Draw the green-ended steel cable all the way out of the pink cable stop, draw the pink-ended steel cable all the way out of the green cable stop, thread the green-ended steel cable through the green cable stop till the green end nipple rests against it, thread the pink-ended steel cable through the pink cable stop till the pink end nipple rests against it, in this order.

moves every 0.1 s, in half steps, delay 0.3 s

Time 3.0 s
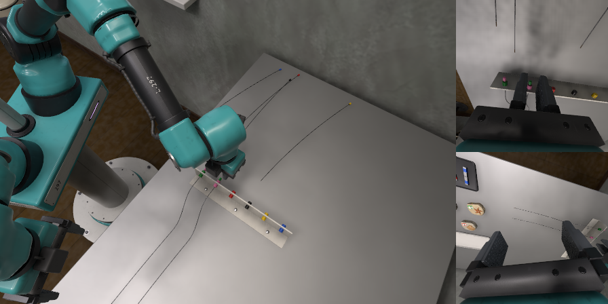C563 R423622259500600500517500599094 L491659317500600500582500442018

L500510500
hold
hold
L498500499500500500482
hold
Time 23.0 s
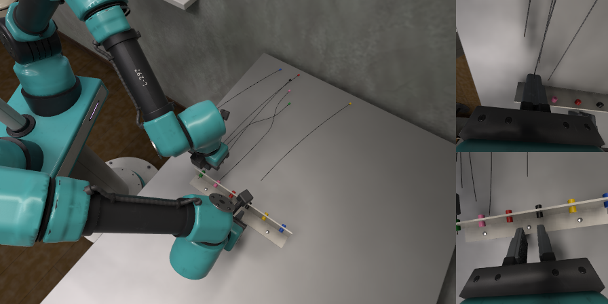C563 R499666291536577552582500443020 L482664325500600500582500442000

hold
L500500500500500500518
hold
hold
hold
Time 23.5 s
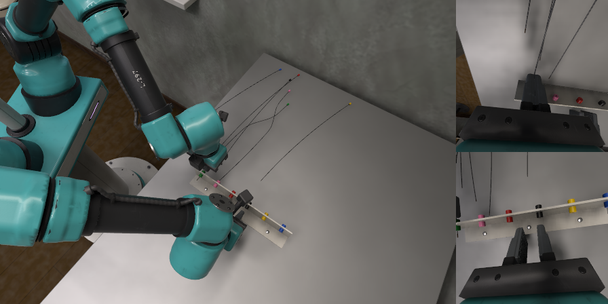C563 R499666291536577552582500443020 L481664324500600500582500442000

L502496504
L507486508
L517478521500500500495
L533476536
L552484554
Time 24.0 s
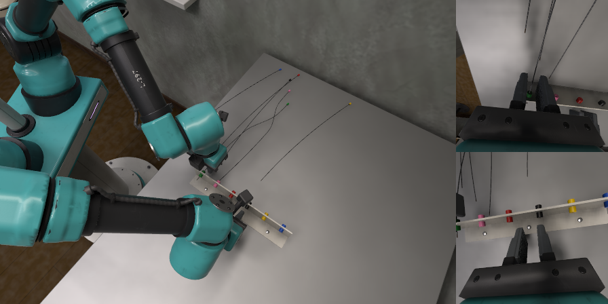C563 R499666291536577552582500443020 L481664324500600500582500442018

L564498564
L572506570
L575508572
L575510572
L574510574
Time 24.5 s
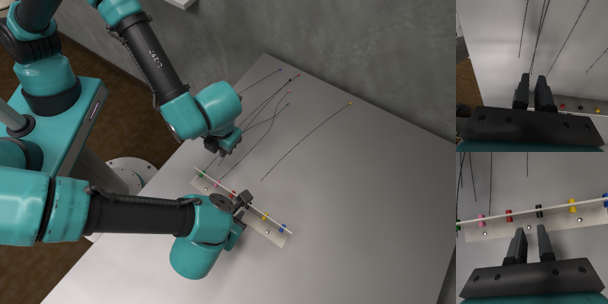C563 R499666291536577552582500443020 L492660335500600500582500442013

L573508573
L575508572
L575510572
L575510572
L575510572
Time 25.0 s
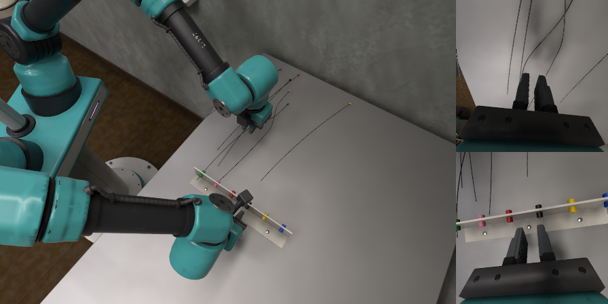C563 R499666291536577552582500443020 L512662355500600500582500442013

L575510572
L572508570
L566508562
L552508551
L536506536
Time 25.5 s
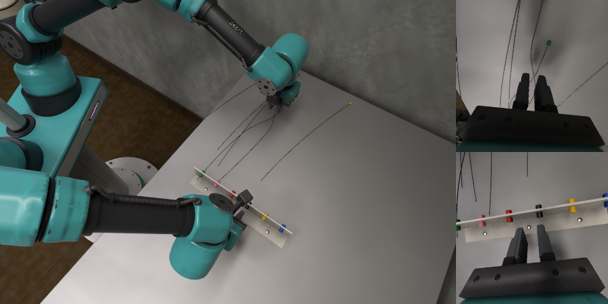C563 R499666291536577552582500443020 L533665374499600500582500442013

L519502518501500498500
L509502507
L502500501
hold
hold
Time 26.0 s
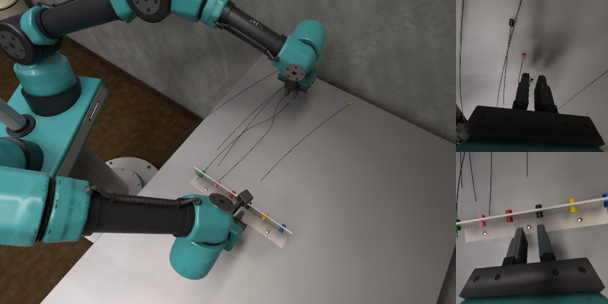C563 R499666291536577552582500443020 L545666386500600500582500442013

L500508497500506500500
L499516494500510500500
L499526494500514500500
L499530494500516500500
L500528497
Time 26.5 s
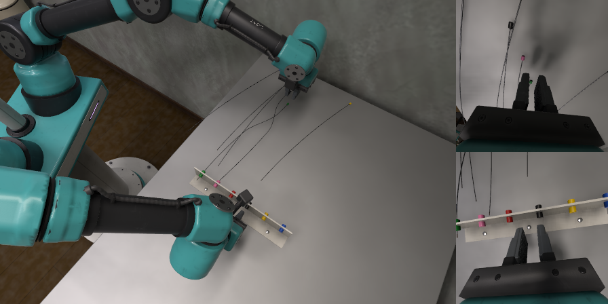C563 R499666291536577552582500443020 L545667386500600500581500441013

L500522497
hold
hold
hold
L500500500500500500487
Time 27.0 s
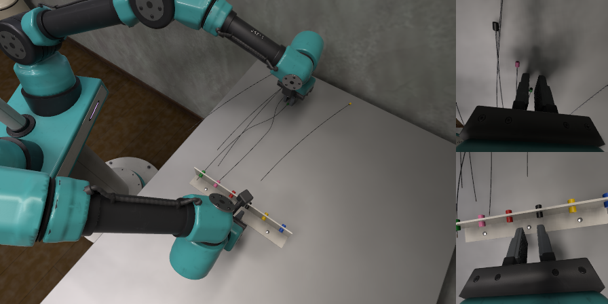C563 R499666291536577552582500443020 L545674385500600500575500434013

hold
hold
hold
hold
hold
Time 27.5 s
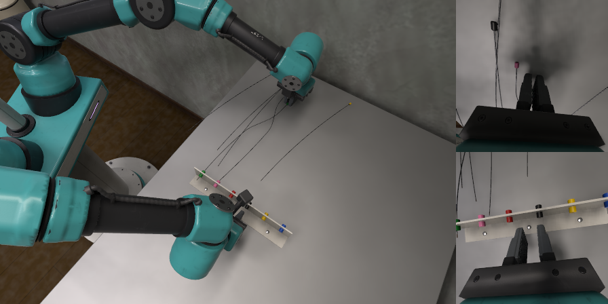C563 R499666291536577552582500443020 L545674384500600500575500434005

L498488499
L494476495
L478464485500496500500
L459464475500492500500
L440468466500490500500
L431480458500488500500
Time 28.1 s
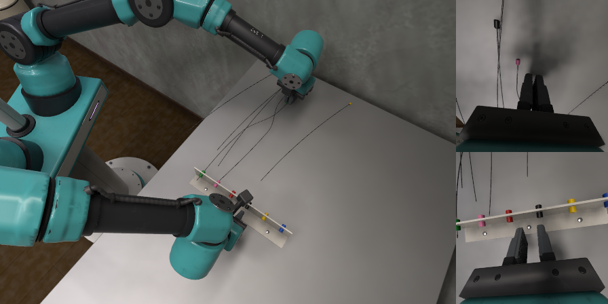C563 R499666291536577552582500443020 L544671384500600500575500434004

L428488453500488500500
L426492452499492502500
L428496449
L430500447
L431502445
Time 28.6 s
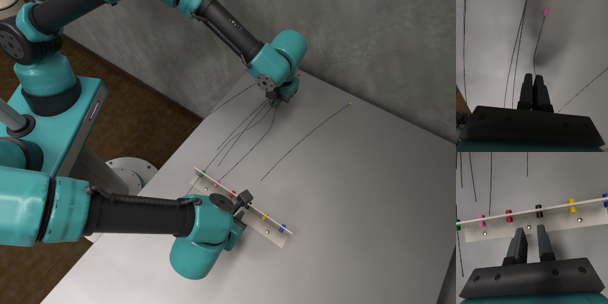C563 R499666291536577552582500443020 L529665375501600500581500441004

L434502445
L436500442
L439500442
L445500441
L450500438
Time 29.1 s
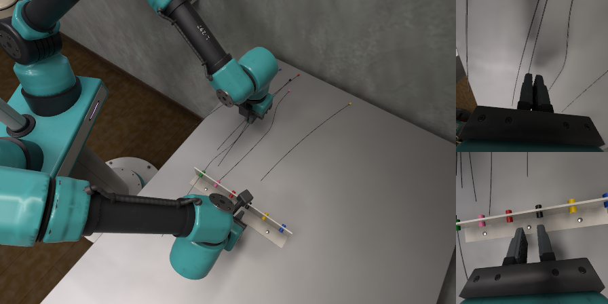C563 R499666291536577552582500443020 L510664360500600500582500442004

L454500436
L454500436
L456500437
L457500438
L464500446
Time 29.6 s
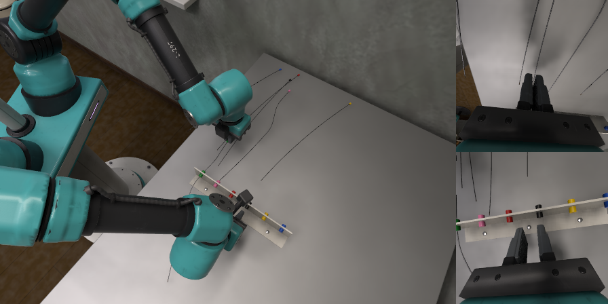C563 R499666291536577552582500443020 L495664344500600500582500442004

L471500456
L474502465
L478500470
L486500479
L493500487
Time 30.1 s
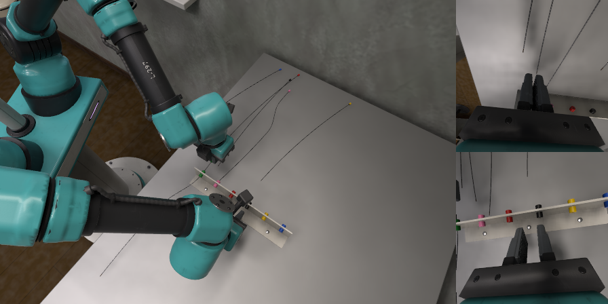C563 R499666291536577552582500443020 L485665329500600500582500443004

L493500492
L495500493
hold
hold
L500500500
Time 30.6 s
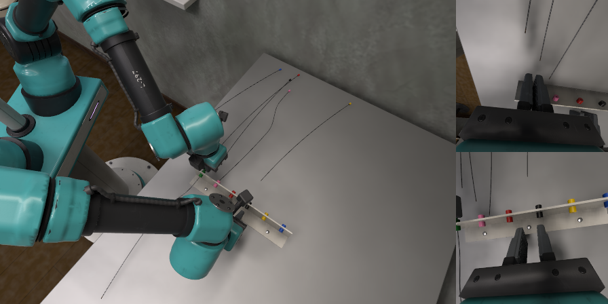C563 R499666291536577552582500443020 L481665324500600500582500442004

hold
hold
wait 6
L500500500500500500513
hold
hold
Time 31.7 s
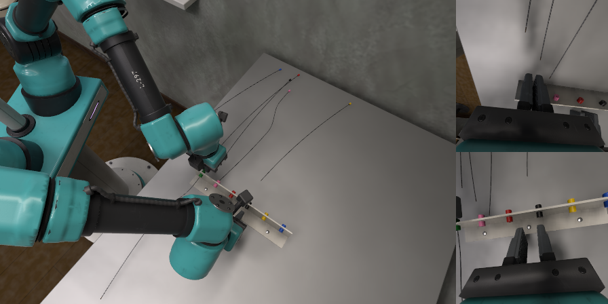C563 R499666291536577552582500443020 L481665324500600500582500442004

hold
L502500501
L507496508
L514494511496500502495
L529492508488500509500
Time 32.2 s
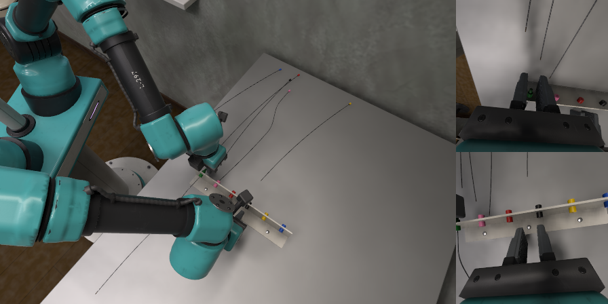C563 R499666291536577552582500443020 L481665324500600500582500442017

L544492502479500514500
L551494497476500517500
L546496493476500517500
L536496493480500512500
L524496496487500507500
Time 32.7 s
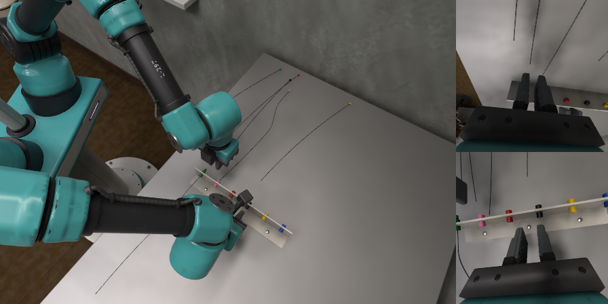C563 R499666291536577552582500443020 L488663325493599489582500442012

hold
L503500500499500502500
hold
hold
L502506501505502497500
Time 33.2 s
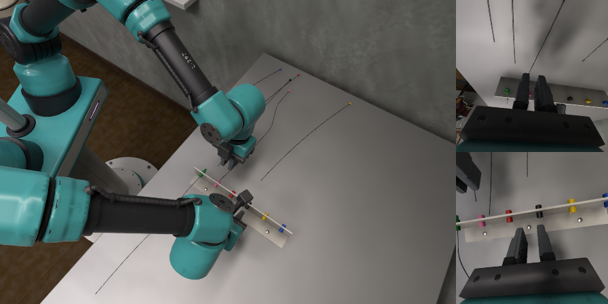C563 R499666291536577552582500443020 L495662324485596477582499442012

L503512502509506492500
L503520502514512488500
L505526504521516483500
L505530504523518480500
L506528505521518483500
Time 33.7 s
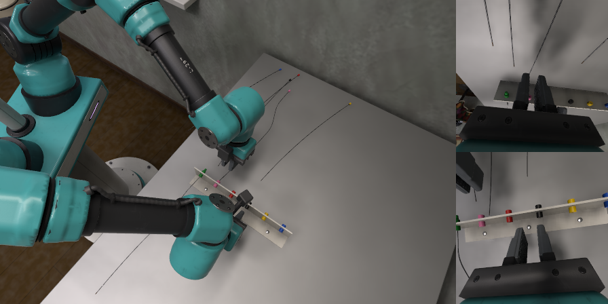C563 R499666291536577552582500443020 L495664324488598482580499440012

L505530504514512488500
L502532501
L500524500
L500514500
L500506500
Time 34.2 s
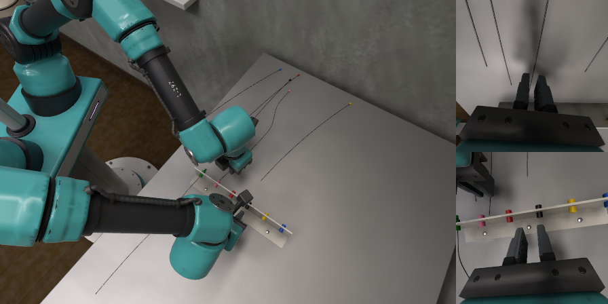C563 R499666291536577552582500443020 L497672325500600500571500429012

hold
L500504500500500500487
hold
hold
hold
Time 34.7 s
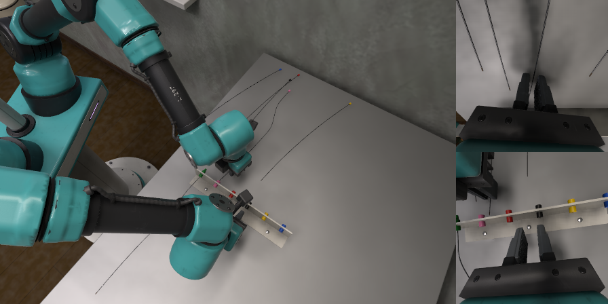C563 R499666291536577552582500443020 L497674325500600500571500429013

hold
hold
hold
L501494498
L503484500500498500500
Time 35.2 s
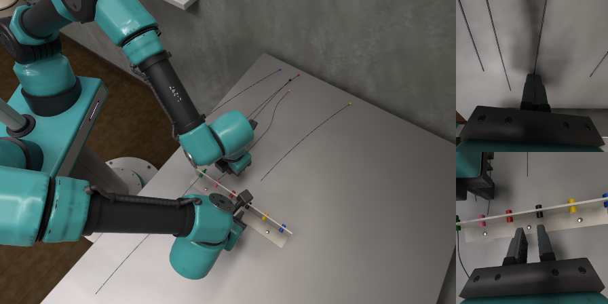C563 R499666291536577552582500443020 L497674325500600500571500429000

L502474501500490500500
L500472500500482500500
L498474499500478500500
L500478497500480500500
L498480496500486500500
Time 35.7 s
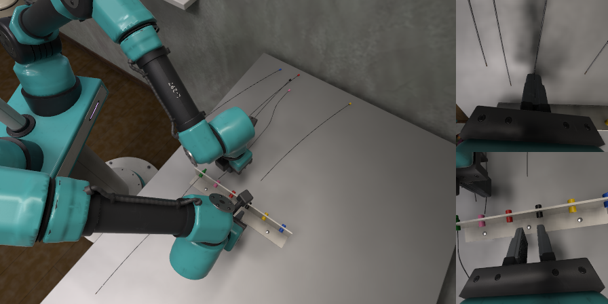C563 R499666291536577552582500443020 L497670325500600500574500433000

L498482496
L498488499
hold
hold
hold
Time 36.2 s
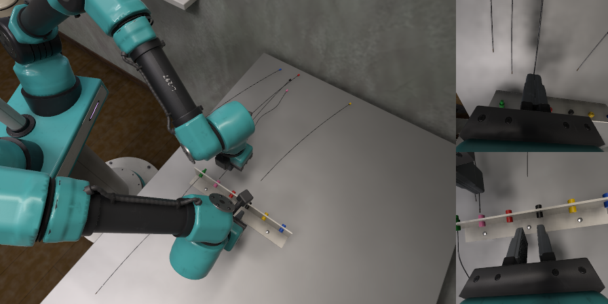C563 R499666291536577552582500443020 L496665325500600500582500443000

hold
L504502498
L505502497
L502500497
L500498497
L498500496
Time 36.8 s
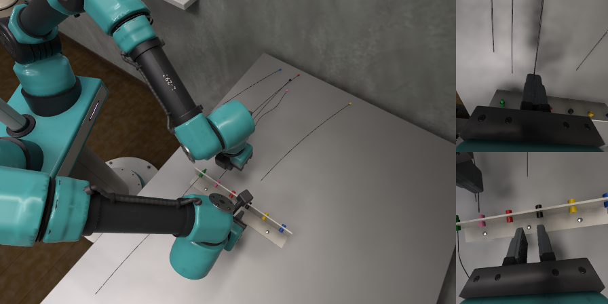C563 R499666291536577552582500443020 L497665324500600500582500443000

L497500495
L497500495
L497500495
L495500493
L493500492
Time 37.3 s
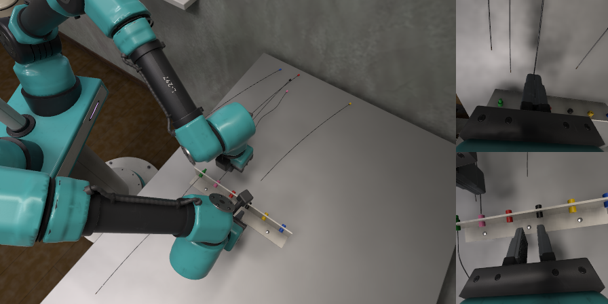C563 R499666291536577552582500443020 L497665323500600500582500443000

L493500492
L495500491
L495498491
L493498492
L493500492
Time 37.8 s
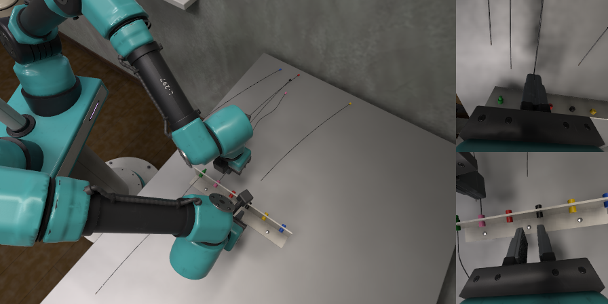C563 R499666291536577552582500443020 L495665322500600500582500443000

L493500492
L493500492
L493500492
L493500492
L493500492
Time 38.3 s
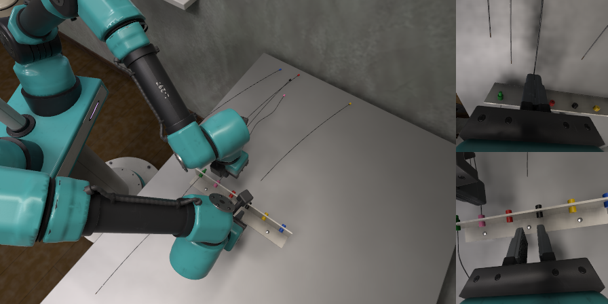C563 R499666291536577552582500443020 L493665319500600500582500443000

L493500492
L493500492
hold
hold
hold
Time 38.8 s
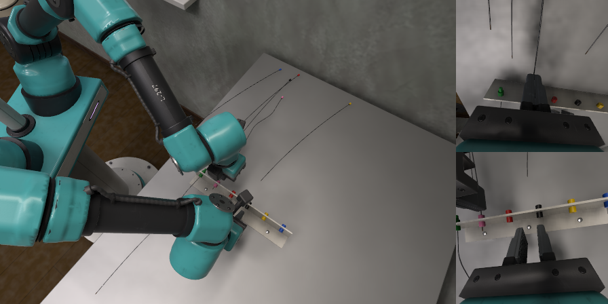C563 R499666291536577552582500443020 L492665317500600500582500443000

hold
L500500500500500500518
hold
hold
hold
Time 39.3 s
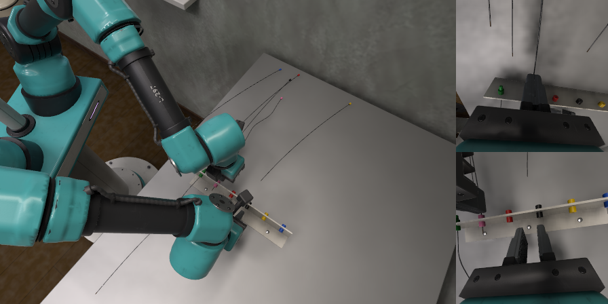C563 R499666291536577552582500443020 L491665317500600500582500443000

L500498500
L503490505
L510482513498500499495
L524478534
L536480554
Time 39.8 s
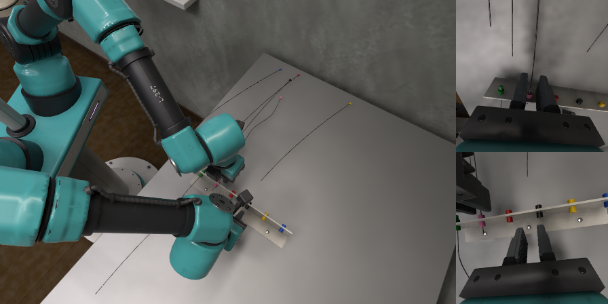C563 R499666291536577552582500443020 L491665317500600500582500443018

L547490573
L554502583
L559508587
L559510587
L557508586
